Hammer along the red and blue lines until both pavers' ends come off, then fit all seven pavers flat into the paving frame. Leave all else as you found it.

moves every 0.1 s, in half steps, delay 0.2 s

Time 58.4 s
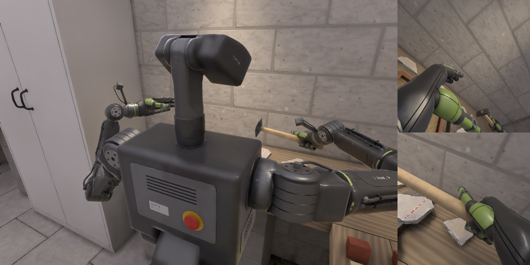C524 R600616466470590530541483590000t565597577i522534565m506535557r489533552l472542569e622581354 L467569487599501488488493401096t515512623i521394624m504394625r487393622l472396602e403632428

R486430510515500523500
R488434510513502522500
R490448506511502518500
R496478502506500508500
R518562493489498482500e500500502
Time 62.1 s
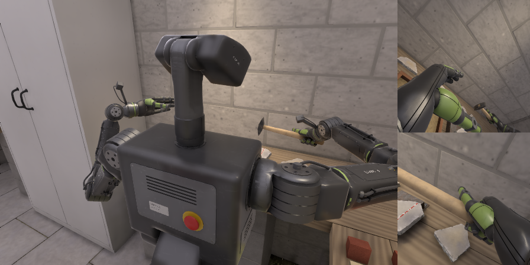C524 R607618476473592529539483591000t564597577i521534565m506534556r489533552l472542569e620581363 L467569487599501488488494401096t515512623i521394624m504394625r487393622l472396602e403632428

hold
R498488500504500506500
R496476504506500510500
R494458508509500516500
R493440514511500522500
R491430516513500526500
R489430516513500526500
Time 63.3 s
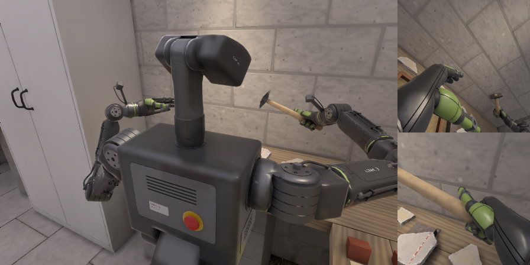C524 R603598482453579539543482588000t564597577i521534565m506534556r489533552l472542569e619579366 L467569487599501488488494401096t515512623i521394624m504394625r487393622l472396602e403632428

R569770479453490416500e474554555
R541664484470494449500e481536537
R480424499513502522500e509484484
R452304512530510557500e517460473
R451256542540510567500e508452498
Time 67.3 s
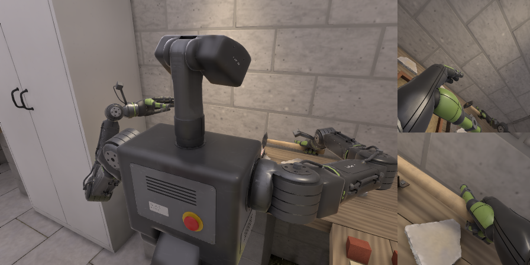C524 R618638487485597519535487593000t564599574i522534564m506535557r489533554l472542571e613586380 L467569487599501488488494401096t515512623i521394624m504394625r487393622l472396602e403632428

R449368468521502533500
R499534470492498486500
R541686478464494443500e491526518
R565774480449492418500e474548555
R541664484470494449500e481536537
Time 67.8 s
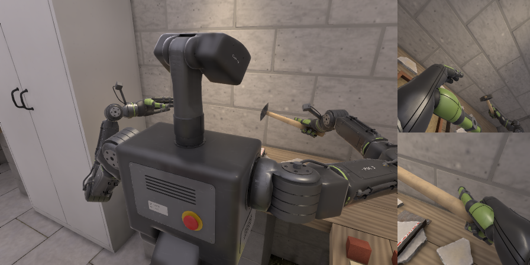C524 R609615483467589530540484590000t565597577i522534565m506535556r489533552l472542569e618580369 L467569486599501488488494401096t515512623i521394624m504394625r487393622l472396602e404632427

R482422499513500520500e509486482
R446302496530506557500e522458457
R430258497540506565500e522452451
R455366480
R501534476492498486500
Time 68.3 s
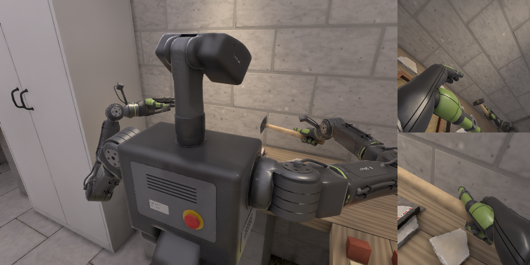C524 R608614482464588532541484590000t565597577i522534565m506535557r489533552l472542569e618582369 L467569487599501488488493401096t515512623i521394624m504394625r487393622l472396602e404632428

R543682478466496445500
R567772478451492418500e478552551
R541664484470494449500
R482424499513500520500
R462344501522506543500
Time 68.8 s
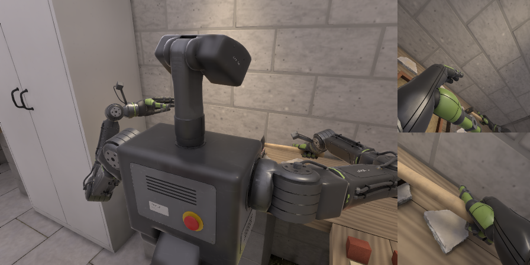C524 R614639478490598517535487593000t564600572i522534564m506535558r489533556l472543574e617585370 L467569487599501488488494401096t515512623i521394624m504394625r487393622l472396602e403632428

R470374509519502527500
R490458498
R500490498500500500500
R500492500
Re500494502
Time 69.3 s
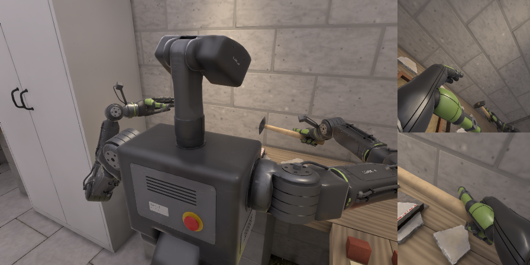C524 R608619478470591528538485591000t564597577i522534565m506535557r489533552l472542569e619582366 L467569487599501488488494401096t515512623i521394624m504394625r487393622l472396602e403632428

hold
hold
hold
hold
hold
R500496498
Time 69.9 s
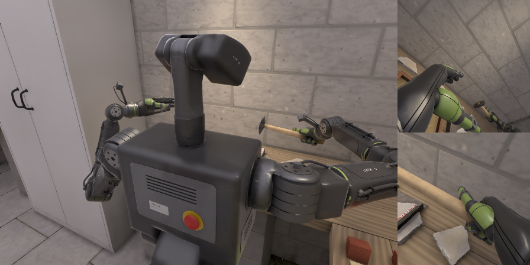C524 R608618478471592527539485591000t564597577i522534565m506535556r489533552l472542569e619581366 L467569487599501488488493401096t515512623i521394624m504394625r487393622l472396602e403632428

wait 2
R492486488504500506500
R483476479506500510500
R473460465508502512500
R464450455511502516500
R458438447513502518500
R456438444513502518500
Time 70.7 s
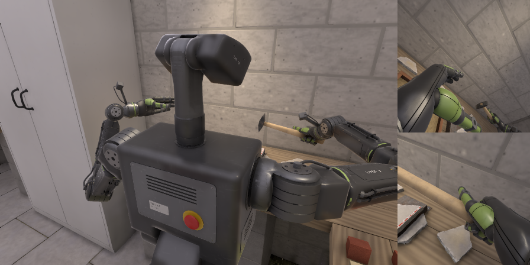C524 R605615475467590530540484590000t564597577i522534565m506535556r489533552l472542569e620580361 L467569487599501488488494401096t515512623i521394624m504394625r487393622l472396602e403632428

R458442447511502518500
R462450453509502518500e504484452
R471460465508502514500
R485484475504500506500
R509564480487498482500
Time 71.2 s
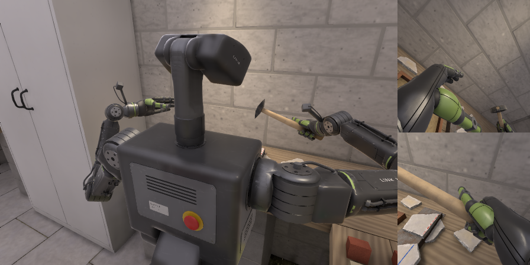C524 R594600461457581539544481588000t564597577i522534565m506535556r489533552l472542569e622577347 L467569487599501488488494401096t515512623i521394624m504394625r487393622l472396602e403632428

R533654479468498455500
R551744472451498428500e494546546
R553750472451496424500e488558564
R510548492492498486500e497510516
R464350499524500545500e506462458
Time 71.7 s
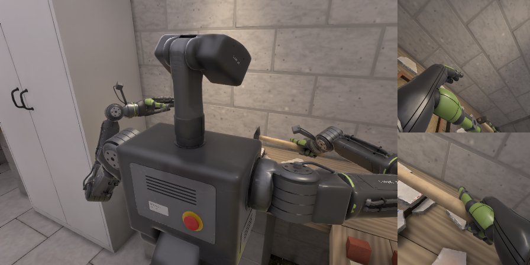C524 R600629455484596521539486591000t564597577i522534565m506535556r489533552l472542569e622582348 L467569487599501488488494401096t515512623i521394624m504394625r487393622l472396602e403632428

R440266506540504559500e506448450
R436292494540502551500
R475454479508500510500
R521614477475498465500
R553740474450496432500e496546548
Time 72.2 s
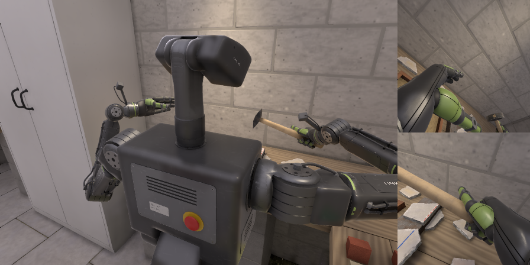C524 R591603455460583539544481587000t564597577i522534565m506535556r489533552l472542569e622577341 L467569487599501488488493401096t515512623i521394624m504394625r487393622l472396602e403632428

R557752474449496426500e490556568
R512548494491498484500
R464348499526502543500
R438266506540504559500
R434294492538502551500e500458456
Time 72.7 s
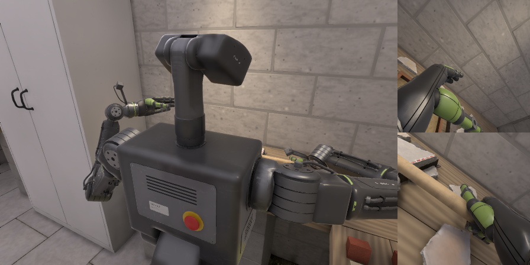C524 R600637450487597519538487592000t565599574i522534564m506535557r489533554l472542571e622584345 L467569487599501488488494401096t515512623i521394624m504394625r487393622l472396602e404632428

R475454479508500510500e497484482
R521612477477498465500e499514514
R553738474450496432500e498548552
R557750474447496428500e493564572
R512548494490498486500e499510514
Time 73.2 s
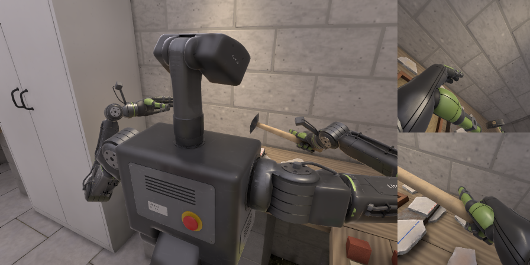C524 R591614448470590532542482589000t565597577i521534565m506535556r489533552l472542569e622578338 L466569486599500488488494401096t515512623i521394624m504394625r487393622l472396602e403632428

R464348499528502543500e502460452
R440272504542504555500e500452446
R438306490536502547500e496462458
R477458479506500510500
R521604479477498469500
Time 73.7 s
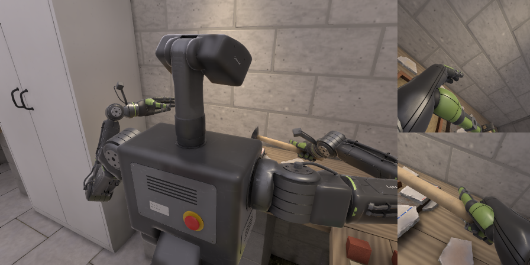C524 R590613447468588534542482589000t564597577i521534565m506535557r489533552l472542569e622578336 L467569487599501488488494401096t515512623i521394624m504394625r487393622l472396602e403632428

R553730476452496434500
R557748476447496428500e497560576
R512550494490500486500e499508518
R466348499528502543500e500458450
R442280504540504555500e498450444
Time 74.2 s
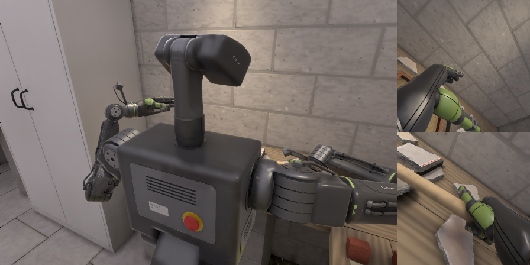C524 R595639442493598517537487592000t564600572i522534564m506535558r489533556l472542574e622584342 L467569487599501488488494401096t515512623i521394624m504394625r487393622l472396602e403632428

R440316490534500545500
R477460479506500508500
R517598479479498471500
R549716478456498438500
R557748474449498428500e499560580
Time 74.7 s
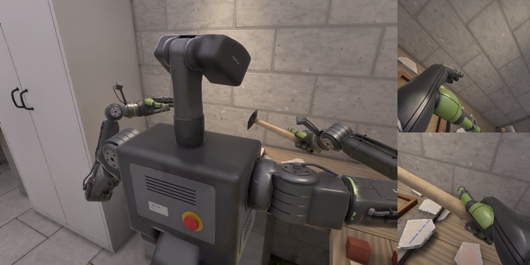C524 R584606440463585537543481588000t565597577i522534565m506535556r489533552l472542569e621576330 L467569487599500488488494401096t515512623i521394624m504394625r487393622l472396602e403632428

R516568489485498481500
R470364499521500537500
R446292504536504549500
R438310490536504545500
R471436479511502516500
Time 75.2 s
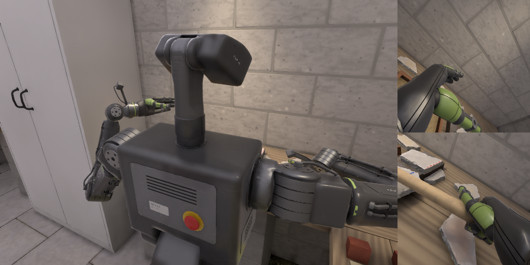C524 R591628437479595524540486591000t564597577i521534565m506535557r489533552l472542569e621581333 L467569487599501488488494401096t515512623i521394624m504394625r487393622l472396602e404632428

R509562482485498481500
R543686482460496447500e506532548
R559758478447494424500e505562584
R528616487477496465500
R476394499519500531500
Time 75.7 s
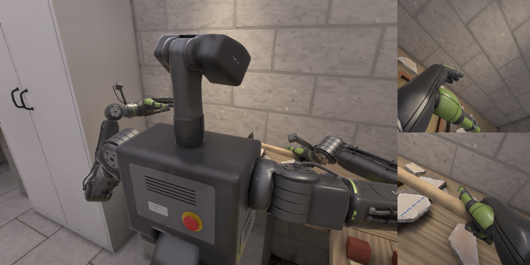C524 R587625434480595524540486591000t565597577i521534565m506535556r489533552l472542569e621580331 L467569486599501488488494401096t515512623i521394624m504394625r487393622l472396602e403632428

R462334507525506537500
R470388509517502519500
R492470500504500504500
hold
hold
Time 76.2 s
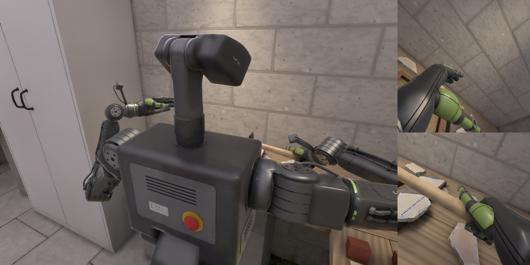C524 R585618434473592529542484589000t565597577i521534565m506535557r489533552l472542569e621578328 L467569487599501488488494401096t515512623i521394624m504394625r487393622l472396602e403632428

R500494500
hold
hold
R500496500
hold
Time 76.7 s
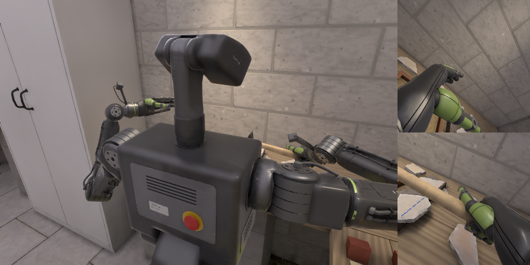C524 R585617435474592529541483590000t565597577i521534565m506535556r489533552l472542569e621578329 L467569487599501488488494401096t515512623i521394624m504394625r487393622l472396602e403632428

R500496500
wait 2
R496482502506500508500
R492464506510500512500
R490448510517500515500
R488440512521502517500
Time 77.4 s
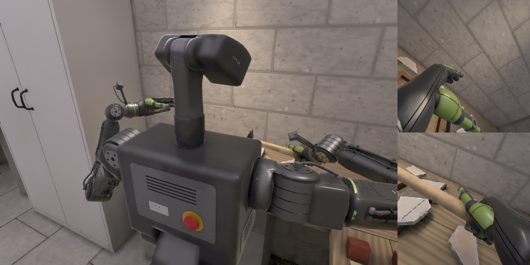C524 R584615435472591531542482589000t565597577i521534565m506535557r489533552l472542569e621578329 L467569487599501488488494401096t515512623i521394624m504394625r487393622l472396602e403632428

R490446510519502515500
R494470506
R512538498492498492500
R532618489473496471500e503514524
R553714482448494448500e506536564 Le498500498
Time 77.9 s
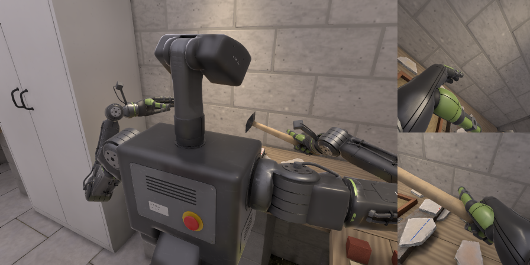C524 R582605438465584541544476587000t565597577i522534565m506535556r489533552l472542569e621577327 L467569487599501488488494401096t515512623i521394624m504394625r487393622l472396602e403632428

R561738480440494440500e501558590
R512548494488500488500e499512520
R462350501533504537500e496464446
R451276534552508546500e497458462
R464308547545504540500
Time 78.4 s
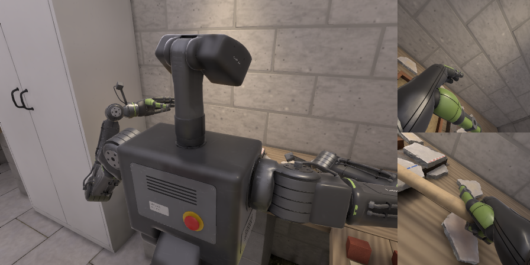C524 R591634435482596521538487592000t565597577i522534565m506535557r489533552l472542569e622583335 L467569487599501488488493401096t515512623i521394624m504394625r487393622l472396602e403632428

R503458528508500508500
R534608503471496471500
R561728484442494442500e502542568
R563746478438494436500e499552586
R514548492488500486500
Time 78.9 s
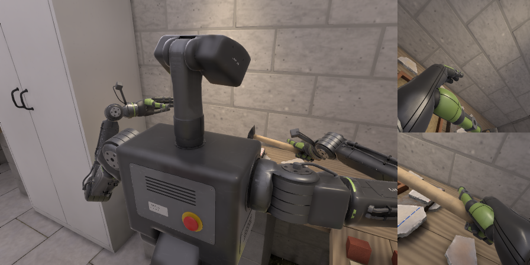C524 R590622442477593528539482590000t565597577i522534565m506535556r489533552l472542569e622579333 L467569487599501488488494401096t515512623i521394624m504394625r487393622l472396602e403632428

R462350499535504537500
R447270526552508548500
R457300536546504542500
R499456518508500508500e500490512
R534614497471496469500e501510532
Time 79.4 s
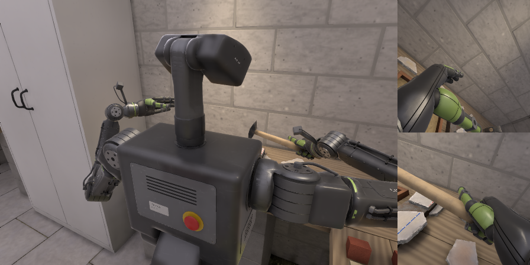C524 R587608445465585540544477587000t565597577i522534565m506535557r489533552l472542569e622579333 L467569487599501488488494401096t515512623i521394624m504394625r487393622l472396602e403632428

R563736482442494440500e500538564
R565752478438494436500e495558584
R514548492488498486500e499514514
R460350499533504537500e500468450
R445270524552508550500e500454456
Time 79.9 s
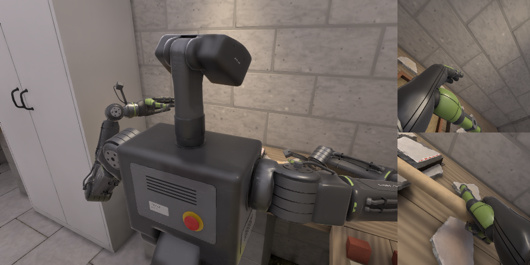C524 R597641445489598515536490593000t564601572i522534564m506535558r489533557l472543575e622584344 L467569487599501488488494401096t515512623i521394624m504394625r487393622l472396602e403632428

R455296534546504544500
R497456514508500508500
R534614495471496469500
R563738480442494438500
R565750478438494434500e493556582
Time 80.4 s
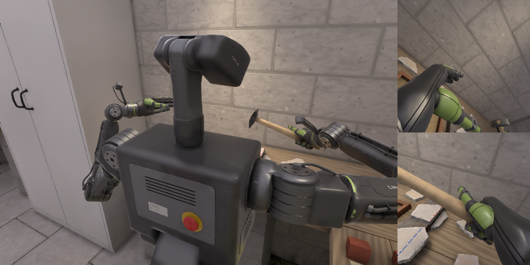C524 R589609449467586538542478588000t565597577i522534565m506535557r489533552l472542569e622577337 L466569487599500488488494401096t515512623i521394624m504394625r487393622l472396602e403632428

R512550492488500486500e499504518
R462350501533504537500e502460454
R449270532550508550500
R462294543544504546500
R501456520506500510500
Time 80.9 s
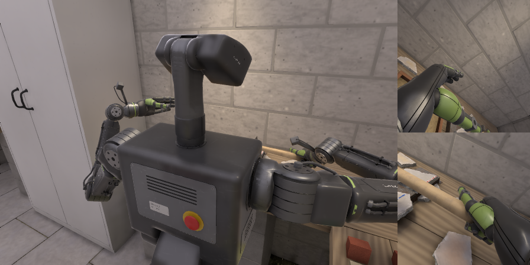C524 R593620449472591532541481589000t565597577i521534565m506535557r489533552l472542569e622581340 L467569487599501488488493401096t515512623i521394624m504394625r487393622l472396602e403632428

R536612497473496469500
R561738480444494436500e496540558
R563750476442494432500e491550576
R512550492490500486500e499506514
R462352501531504539500
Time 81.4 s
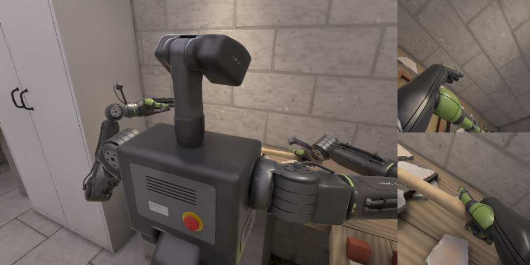C524 R599637451488598516537489592000t565598575i522533564m506535557r489533553l472542570e622582346 L467569487599501488488494401096t515512623i521394624m504394625r487393622l472396602e403632428

R455270540546506552500
R468294557540502549500
R505456530506500510500
R536614499475498467500e497512530
R561740476448496434500e494536548
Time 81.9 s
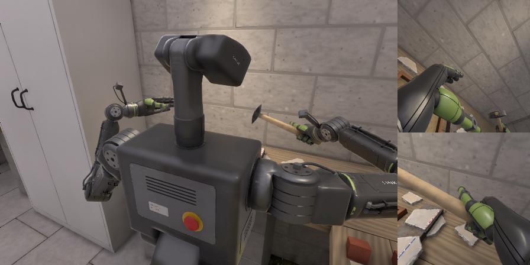C524 R592602460459582541544478587000t565597577i522534565m506535557r489533552l472542569e622578344 L467569487599501488488494401096t515512623i521394624m504394625r487393622l472396602e403632428

R563748472445496428500e487552571
R512548490490500486500e498510510
R464364497525500537500
R462350507527502531500
R478422505
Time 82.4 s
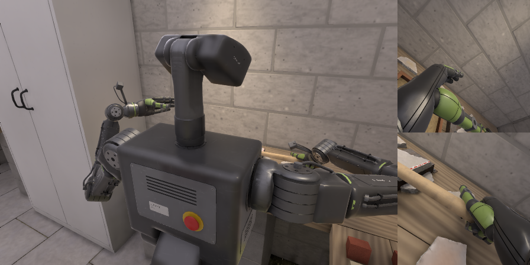C524 R602634456482596520539488591000t564598577i522534565m506535557r489533552l472542569e622584352 L467569487599501488488494401096t515512623i521394624m504394625r487393622l472396602e403632428

R496488498502500500500
R500494500502500498500
hold
hold
hold
